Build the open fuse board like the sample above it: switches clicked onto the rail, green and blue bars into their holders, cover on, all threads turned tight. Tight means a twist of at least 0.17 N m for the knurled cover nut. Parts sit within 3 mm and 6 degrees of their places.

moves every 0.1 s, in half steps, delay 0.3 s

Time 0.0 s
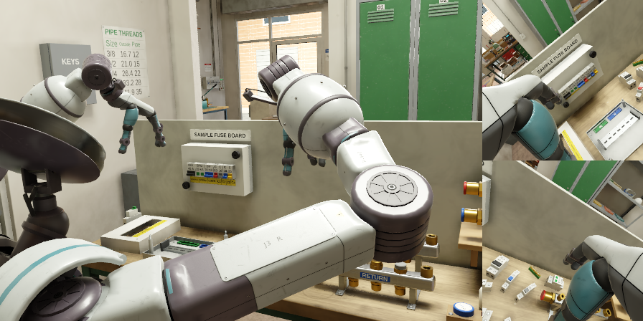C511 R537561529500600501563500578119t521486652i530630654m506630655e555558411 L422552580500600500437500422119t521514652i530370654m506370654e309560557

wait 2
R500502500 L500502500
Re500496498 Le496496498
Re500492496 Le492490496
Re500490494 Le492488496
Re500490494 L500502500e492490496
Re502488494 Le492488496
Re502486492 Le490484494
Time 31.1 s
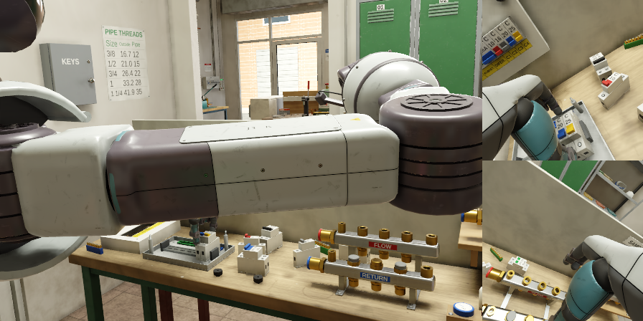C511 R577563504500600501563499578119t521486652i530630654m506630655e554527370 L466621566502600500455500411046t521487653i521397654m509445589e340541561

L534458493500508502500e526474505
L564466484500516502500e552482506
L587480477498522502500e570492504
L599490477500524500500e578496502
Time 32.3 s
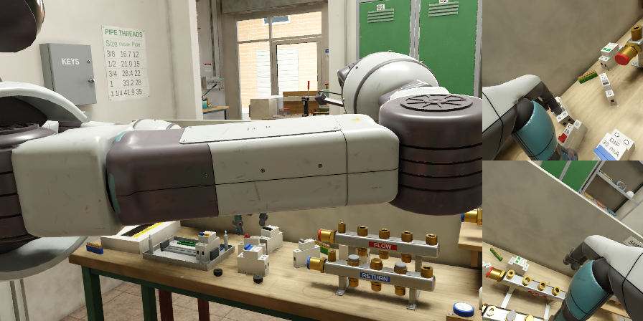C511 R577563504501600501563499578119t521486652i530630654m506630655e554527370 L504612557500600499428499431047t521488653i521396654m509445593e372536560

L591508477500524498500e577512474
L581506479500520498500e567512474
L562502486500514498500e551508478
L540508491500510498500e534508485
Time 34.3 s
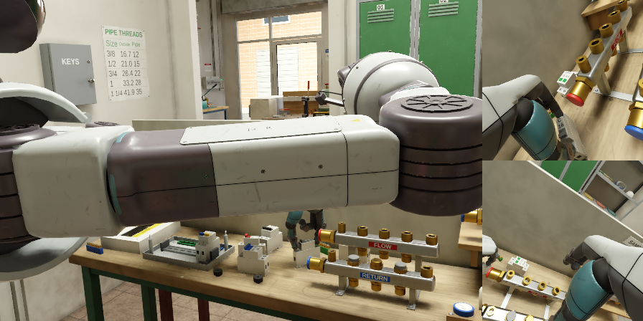C511 R577563504500600501563499578119t521486652i530630654m506630655e554527370 L540623548500600500410500456032t521479653i522407654m509445593e403545549

Lt500496500
Lt501496500i501505499
Lt502487498i502513497m500500497
Lt502478495i503521494m500501496
Lt502477495i503521495
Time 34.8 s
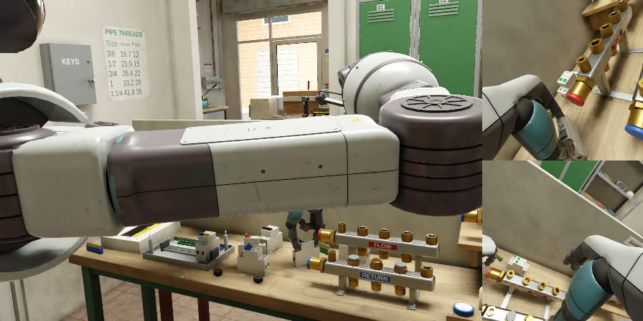C511 R577563504500600501563499578119t521486652i530630654m506630655e554527370 L540623548500600500410500456026t521475653i522412655m509445593e403545549

Lt502476494i504523494m500500496
Lt502477495m500500496
Li503523494m500500496
Lm500500496
hold
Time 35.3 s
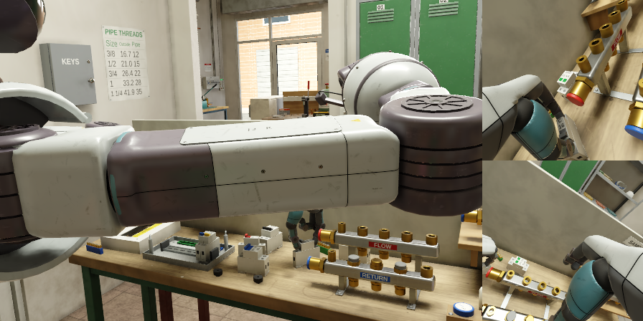C511 R577563504500600501563499578119t521486652i530630654m506630655e554527370 L540623548500600500410500456023t521473653i523414654m509446588e403545549

Lm500500496
hold
Lm500499497
hold
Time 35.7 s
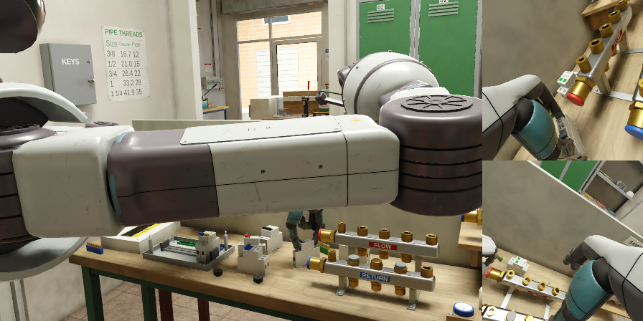C511 R577563504500600501563499578119t521486652i530630654m506630655e554527370 L540623548500600500410500456023t521473653i522414654m509446583e403545549

hold
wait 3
L498480500
L494458502e492472506
L476440507500496500500e474458515
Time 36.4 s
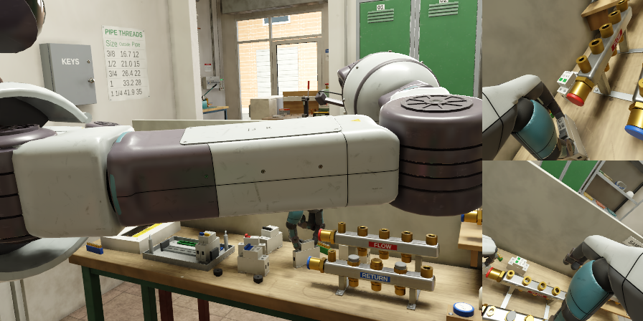C511 R577563504500600501563499578119t521486652i530630654m506630655e554527370 L540623548500600500410500456023t521473653i522414654m509445579e403545549

L452436510500490500500e457458521
L428440516500484500500e435464528
L415444523500482500500e425466528
L407456525498480502500e419472527
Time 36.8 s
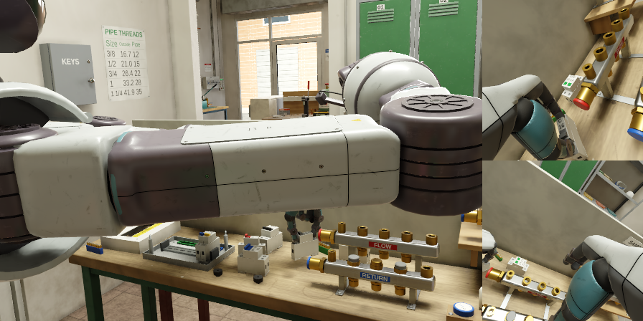C511 R577563504500600501563499578119t521486652i530630654m506630655e554527370 L538615549500600500411500455023t521473653i522414654m509445579e401540551

L405462525498478502500e419474523
L405468525500478502500e417478521
L403472525500478502500e416480517
L399476525500478502500e416484513
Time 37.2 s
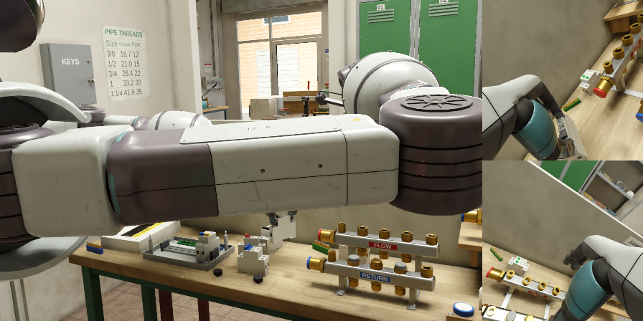C511 R577563504500600501563499578119t521486652i530630654m506630655e554527370 L522604553501600500417501444023t521473653i522414654m509445579e385533557

L399476527500478502500e416482509
L399484527498478502500e416488507
L399488527498478502500e414492505
L399492527500478502500e414494501
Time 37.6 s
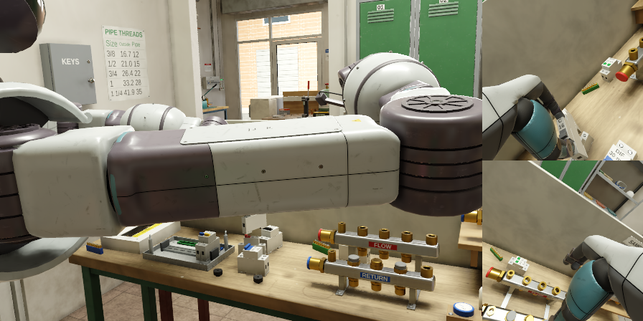C511 R577563504500600501563499578119t521486652i530630654m506630655e554527370 L501597559501600500428501431023t521473653i522414654m509445579e367529561

L399496527500478502500e414496497
L399506525500478502500e418502493
L405520523500478502500e426508492
L433540518500484502500e450516494
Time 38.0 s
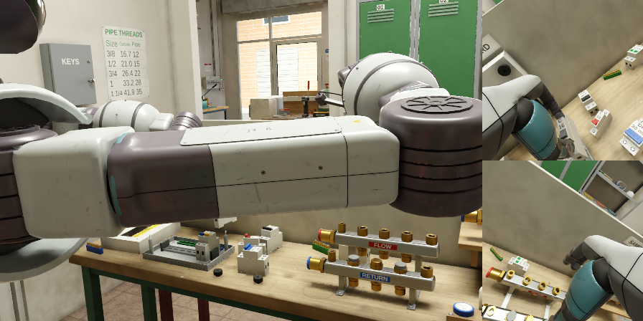C511 R577563504500600501563499578119t521486652i530630654m506630655e554527370 L480594564501600500440501420023t521473653i522414654m509445579e349527562

L462560511498492502500e476526497
L488568504e496526498
L498570500500498502500e506528500
L502554500e508524502
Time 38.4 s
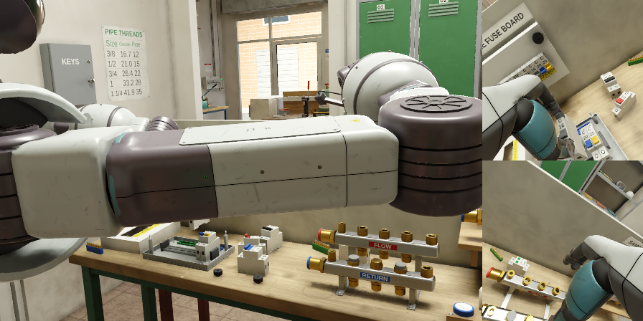C511 R577563504500600500563499578119t521486652i530630654m506630655e554527370 L461599569501600500452501412023t521473653i522414654m509445579e333529560

L500542500e506518502
L500524500
hold
hold
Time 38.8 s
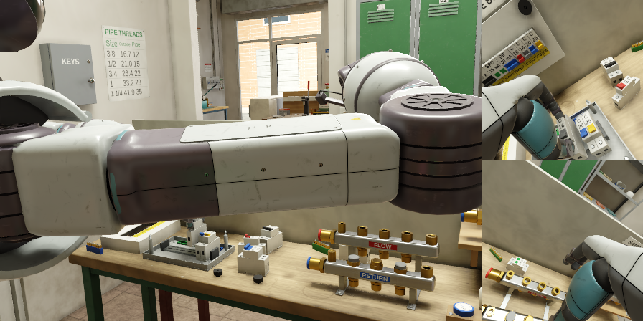C511 R577563504501600501563499577119t521486652i530630654m506630655e554527370 L459611570500600500453500411023t521473653i522414654m509445579e333535560

hold
L506508496
L512518494
L512524496
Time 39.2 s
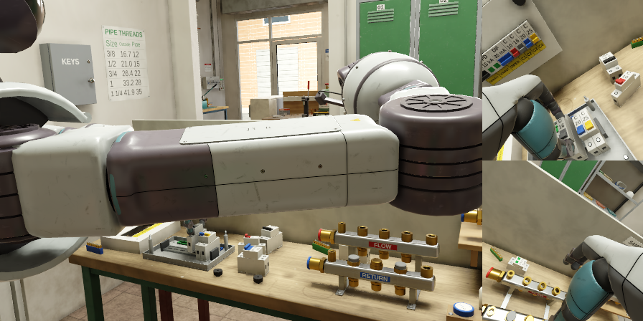C511 R577563504500600501563499578119t521486652i530630654m506630655e554527370 L459615570500600500454500411023t521473653i522414654m509445579e334536560

L506520498500500498500
L502518500
L500516500
L500516500
